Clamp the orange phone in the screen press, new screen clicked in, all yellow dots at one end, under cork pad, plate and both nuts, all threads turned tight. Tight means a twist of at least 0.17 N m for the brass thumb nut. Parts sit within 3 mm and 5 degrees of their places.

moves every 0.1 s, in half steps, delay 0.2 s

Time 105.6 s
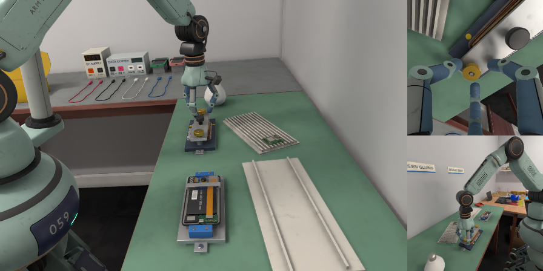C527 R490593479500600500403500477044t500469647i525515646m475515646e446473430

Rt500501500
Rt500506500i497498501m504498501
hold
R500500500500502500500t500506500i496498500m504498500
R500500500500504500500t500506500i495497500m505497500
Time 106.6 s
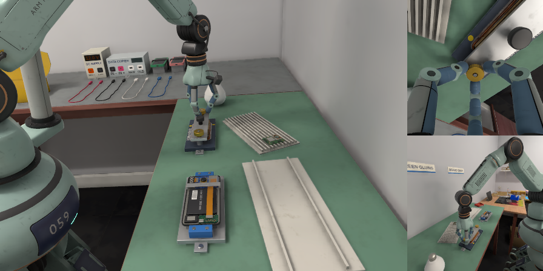C527 R490593479500600500401500487025t500480647i518511647m482510647e446473430

R500500500500614500500t500508497i494497497m506496497
R500500500500618500500t500509497i493497497
R500500500500618500500m507495497
R498500501501618502500t500507497m506495496
R498500501501618502500
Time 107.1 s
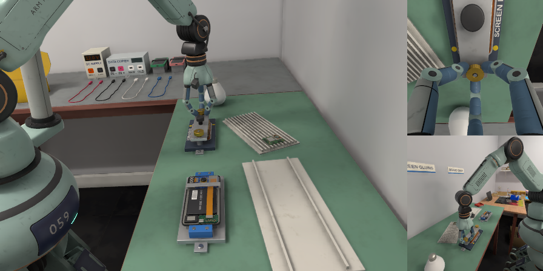C527 R490593479500600500431500573023t500481647i517509647m483510647e446473430

R500500500498618501500
R498500501498618501500
R498500501500616500500
R500500500502618499500
R500500500500618500500
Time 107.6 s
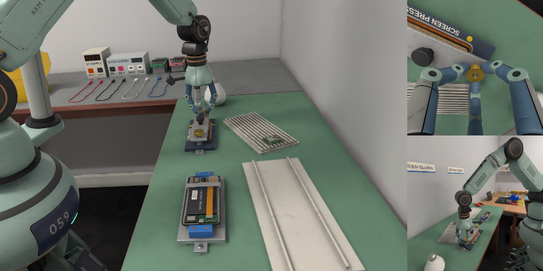C527 R490593479500600499534501594023t500481647i517509647m483510646e446474430

R500500500501618502500
R500500500500620500500i493498497m506493497
R498500501500618500500
R500500503500618500500i490501496m504491497
R500500500500618500500i490503497m503489497
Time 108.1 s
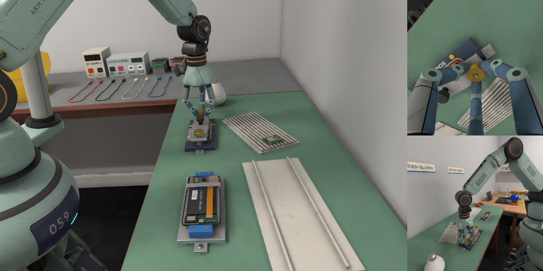C527 R490593479500600500599500512023t500481647i520507647m485513646e446473430

R500500500500618500500
R500498500500618500500
R500498500500618500500
R499500498500618500500
R499500498500620500500i491506498m501486497
